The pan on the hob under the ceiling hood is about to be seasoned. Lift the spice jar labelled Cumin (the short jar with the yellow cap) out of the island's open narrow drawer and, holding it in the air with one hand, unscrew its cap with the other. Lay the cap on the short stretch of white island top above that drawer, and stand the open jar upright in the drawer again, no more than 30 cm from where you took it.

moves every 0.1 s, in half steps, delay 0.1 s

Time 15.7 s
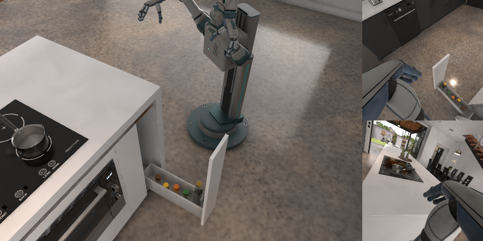C547 R453709630487589456414468460094t515490622i521603619m504605623r487605619l472601598e492715739 L541698547452588499438467571093t515510622i521397619m504395623r487394619l472398598e544712624

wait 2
Li501500500r500508502l500502501
Li502500500m501500500r500536501l501519507
Li502500500m502500500r501558485l504543503
Lr503559464l508560482
Lr504536463l509547467
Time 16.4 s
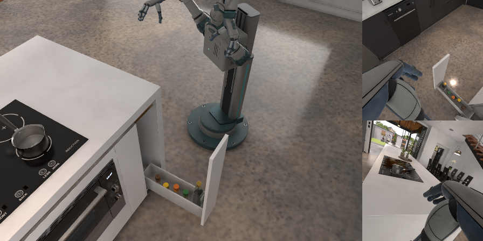C547 R453709630487589456414468460094t515490622i521603619m504605623r487605619l472601598e492715739 L541698547452588499438467571093t515510622i523397619m505395623r487444614l474431605e544713624

Lr503514474
Ll502506485
Lr500501495l501501496
L500502498r500501497l501500498
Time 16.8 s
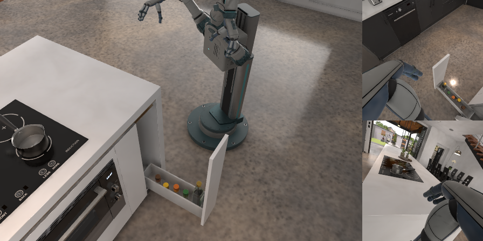C547 R453709630487589456414468460094t515490622i521603619m504605623r487605619l472601598e492715739 L541698547452588499438467571093t515510622i523397619m506395623r492468580l481467573e544713624

L499506494502502500500
L499514486504506498500l501500499
L498526476506512499500e503500488
L497538466508516497500e505498484
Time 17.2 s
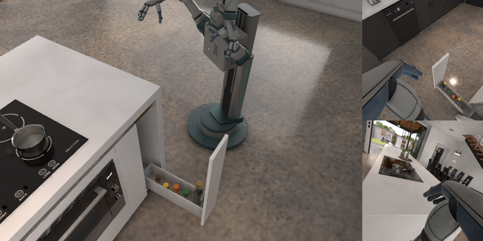C547 R453709630487589456414468460094t515490622i521603619m504605623r487605619l472601598e492715739 L540700545453588503440466572093t515510622i523397619m506395623r491469579l482467571e544713622

L497548460510520497500e508500479
L496558453510524497500e506502474
L496570448512528495500e509502471
L495582445512534495500e509502467
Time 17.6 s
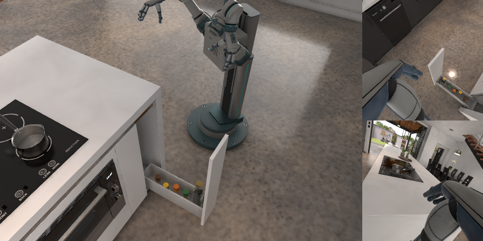C547 R453709630487589456414468460094t515490622i521603619m504605623r487605619l472601598e492715739 L540711536457588518452461578093t515510622i523397619m506395623r491469578l482467571e546712616

L493594443512538495500e511504463
L491600445510542495500e511506461
L491612447510548497500e514508459
L488620453510552497500e516508459
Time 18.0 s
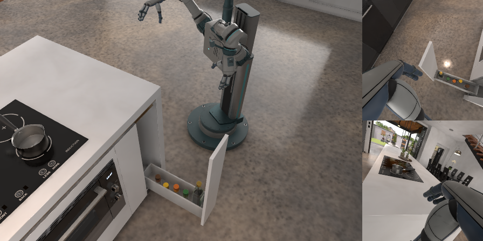C547 R453709630487589456414468460094t515490622i521603619m504605623r487605619l472601598e492715739 L539733524469587538476454585093t515510622i523397619m506395623r491469578l482467571e549714607

L486628459508556497500e516510457
L481630466504560498500e518512457
L476632474502564502500e520514460
L471632481498568504500e520514460
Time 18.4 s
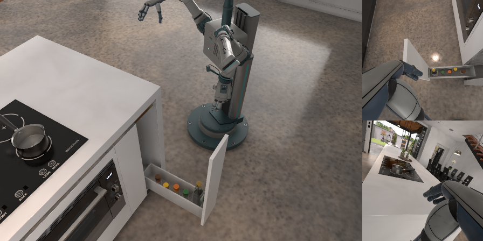C547 R453709630487589456414468460094t515490622i521603619m504605623r487605619l472601598e492715739 L536761516490584553514449585093t515510622i523397619m506395623r491469578l482467571e553716596

L467624489495570506500e521514462
L460618499491572507500e523516462
L451612504487574511500e523516464
L445600507483574513500e523516466
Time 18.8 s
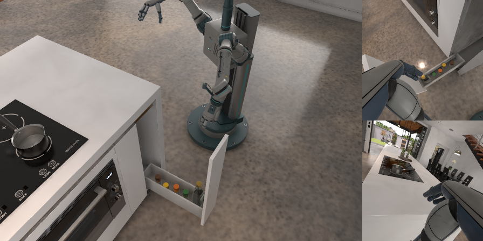C547 R453709630487589456414468460094t515490622i521603619m504605623r487605619l472601598e492715739 L529788514514587548559454567093t515510622i523397619m506395623r491469578l482467571e558720588

L441584509481572516500e525516468
L435572512476572518500e525516470
L431556512472568520500e524516474
L429540512470562522500e524514476
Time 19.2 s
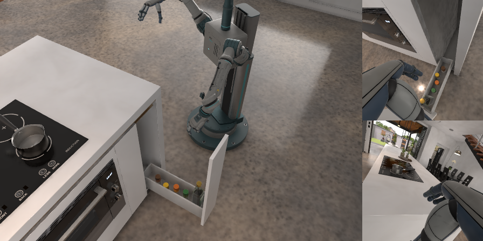C547 R453709630487589456414468460094t515490622i521603619m504605623r487605619l472601598e492715739 L516806515523595523590470531093t515510622i523397619m506395623r491469578l482467571e563724581

L427528512470558523500e526514476
L429514510468554523500e524514478
L431504508468548521500e522514482
L437494507470540522500e521512484
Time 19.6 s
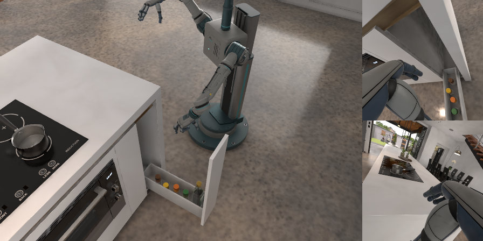C547 R453709630487589456414468460094t515490622i521603619m504605623r487605619l472601598e492715739 L500812516511599491599489494093t515510622i523397619m506395623r491469578l482467571e568728576

L445488505472534520500e519510486
L453484504474530518500e517510487
L462484503479522514500e515508491
L470486503483516511500e511508493
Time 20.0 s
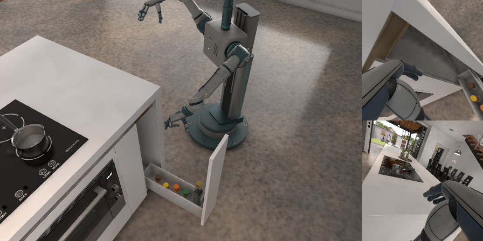C547 R453709630487589456414468460094t515490622i521603619m504605623r487605619l472601598e492715739 L488809516493595470596498471093t515510622i523397619m506395623r491469578l482467571e571730574

L480488502487510509500
L488494499494506505500
L496498500
hold
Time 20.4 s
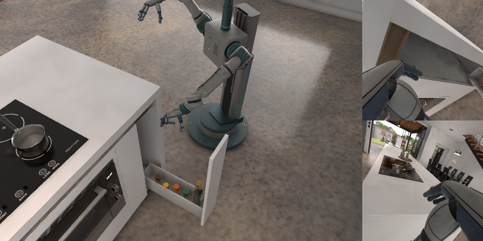C547 R453709630487589456414468460094t515490622i521603619m504605623r487605619l472601598e492715739 L483807516486592464594500465093t515510622i523397619m506395623r491469578l482467571e573731573

L500500500500500500500
hold
L498506498t500494500i500505502m500506500
L485532487t500488500i500511503m500512500
L470558473t500488500m500512500
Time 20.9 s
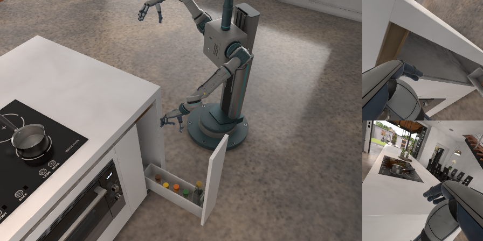C547 R453709630487589456414468460094t515490622i521603619m504605623r487605619l472601598e492715738 L483808516486592464593500465092t515506622i523400620m506399623r491469578l482467571e572731573

L465570469t500489500i500509502m500512500
L468564471t500488500i500512501m500512500
L481536482t500490500m500505500
L494510495m500505500
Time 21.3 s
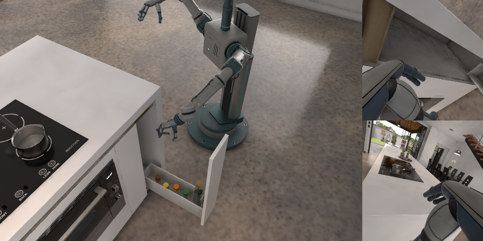C547 R453709630487589456414468460094t515490622i521603619m504605623r487605619l472601598e492715739 L476822509487592464594499465059t515489622i523416623m506415623r491469578l482467571e562745569

Lt500496499i500504500m500506499r500500498l501500499
Lt500503500i500501500m500503500r500500499l501500500
Lt500501500
Li500499500
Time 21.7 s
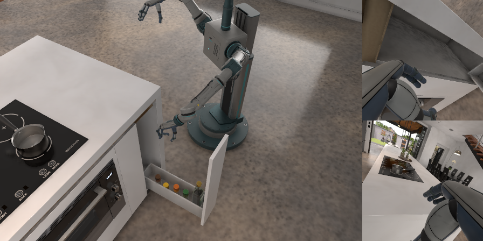C547 R453709630487589456414468460094t515490622i521603619m504605623r487605619l472601598e492715738 L476822509486592463594500465054t515488622i523419623m506419623r492469578l482468570e562745568

R500502500 L500500500
R500506500 L500506500
R500512500e500512500 L500514500e500514500
R500520500e500522498 L500520500e500522500
R500524500e500528498 L500524500e500526500
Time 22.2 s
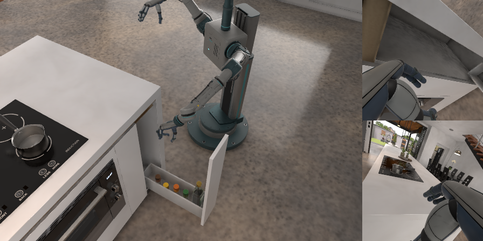C547 R453711630487589456414468460094t515490622i521603619m504605623r487605619l472601598e492718739 L476824509486592463594500465054t515487622i523418623m506418623r492469578l482468570e562748568

R500530500e500530500 L500530500e500530500
R500536500e500536500 L500536500e500536500
R500542500e500540502 L500542500e500542500
R500550500e500544504 L500548500e498546498
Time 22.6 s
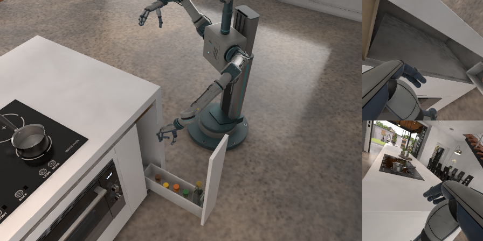C547 R453719630487589456414468460094t515490622i521603619m504605623r487605619l472601598e492726739 L476832509486592463594500465054t515487622i523418623m506418623r492469578l482468570e562755568

R500550500e498544504 L500550500e498546498
R500546500e498542502 L500548500e498546500
R500540500e500540500 L500540500e500540500
R500538500e500540500 L500538500e500540500
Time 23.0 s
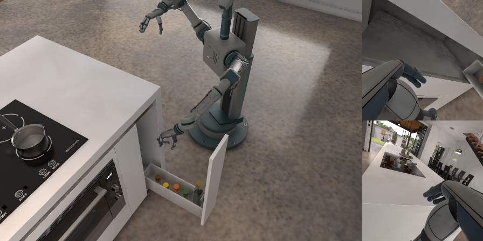C547 R453728630487589456414468460094t515490622i521603619m504605623r487605619l472601598e492733739 L476841509486592463594500465054t515487622i523418623m506418623r492469578l482468570e562763568

R500538500e500540500 L500540500e500540500
R500540500e500538500 L500540500e500540500
R500542500e500540500 L500542500e500542500
R500540500e500540500 L500540500e500540500
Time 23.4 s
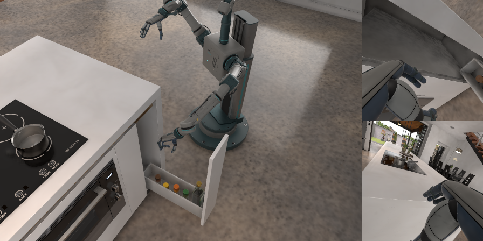C547 R453738630487589456414468460094t515490622i521603619m504605623r487605619l472601598e492744739 L476851509486592463594500465054t515487622i523418623m506418623r492469578l482468570e562774568

R500536500e500538498 L500536500e500538500
R500540500e500540500 L500540500e500540500
R500540500e500540500 L500540500e500540500
R500538500e500540500 L500538500e500540500
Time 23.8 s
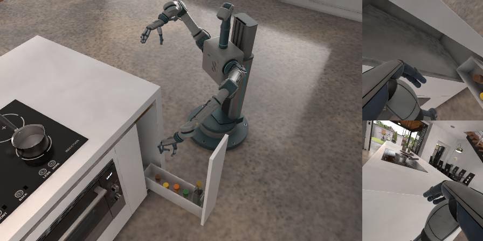C547 R453747630487589456414468460094t515490622i521603619m504605623r487605619l472601598e492753739 L476860509486592463594500465054t515487622i523418623m506418623r492469578l482468570e562783568

R500540500e500540500 L500540500e500540500
R500542500e500540500 L500542500e500540500
R498540500e500540500 L500540500e500540500
R500538500e500540500 L500538500e500538500
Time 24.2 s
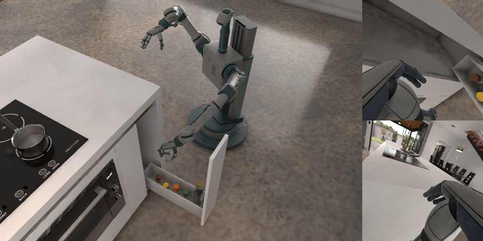C547 R453756630487589456414468460094t515490622i521603619m504605623r487605619l472601598e492762739 L476869509486592463594500465054t515487622i523418623m506418623r492469578l482468570e562792568

R502538500e500540500 L500538500e500538500
R500538500e500538500 L500538500e500538500
R498540500e500538500 L500540500e500540500
R500538500e500538500 L500540500e500540500
